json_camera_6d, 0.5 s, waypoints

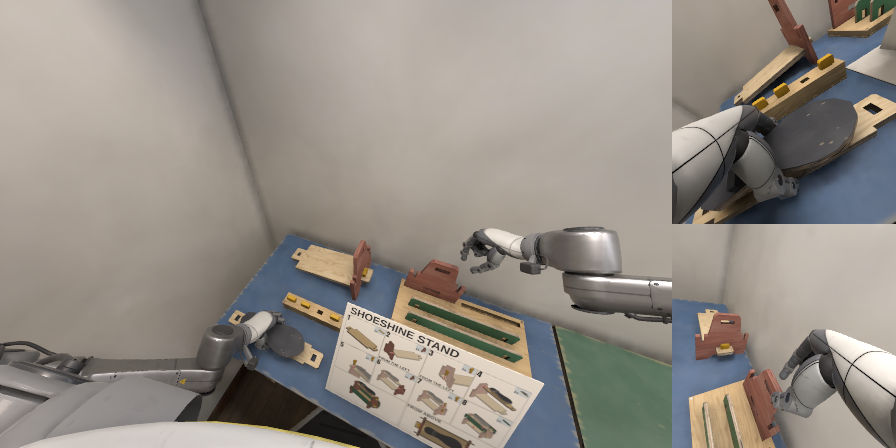R 360 103 604, -15 67 73, -28 -74 61, 11, tips 15 30 134, 17 68 135, 7 48 80, -10 43 71. L -205 373 740, 9 73 68, -41 65 -64, 52, tips 13 -17 134, 25 -85 135, 7 -85 135, -11 -85 131. Base. Camera 805, 0 -71 -71
{"right": {"position": [0.360, 0.103, 0.604], "rotation": [-0.946, 0.112, -0.304, -0.284, -0.736, 0.615], "gripper": 0.011, "thumb": [0.015, 0.030, 0.134], "index": [0.017, 0.068, 0.135], "middle": [0.007, 0.048, 0.080], "ring": [-0.010, 0.043, 0.071]}, "left": {"position": [-0.205, 0.373, 0.740], "rotation": [0.906, 0.222, -0.361, -0.413, 0.647, -0.641], "gripper": 0.052, "thumb": [0.013, -0.017, 0.134], "index": [0.025, -0.085, 0.135], "middle": [0.007, -0.085, 0.135], "ring": [-0.011, -0.085, 0.131]}, "base": [0.000, 0.000, 0.000]}

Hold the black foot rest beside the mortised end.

{"right": {"position": [0.193, 0.085, 0.702], "rotation": [-0.928, -0.372, -0.018, 0.269, -0.701, 0.660], "gripper": 0.012, "thumb": [0.015, 0.031, 0.134], "index": [0.017, 0.069, 0.135], "middle": [0.007, 0.048, 0.080], "ring": [-0.010, 0.043, 0.072]}, "left": {"position": [-0.205, 0.373, 0.740], "rotation": [0.905, 0.221, -0.363, -0.415, 0.647, -0.640], "gripper": 0.038, "thumb": [0.016, -0.049, 0.126], "index": [0.024, -0.066, 0.132], "middle": [0.006, -0.075, 0.133], "ring": [-0.011, -0.081, 0.131]}, "base": [0.000, 0.000, 0.000]}
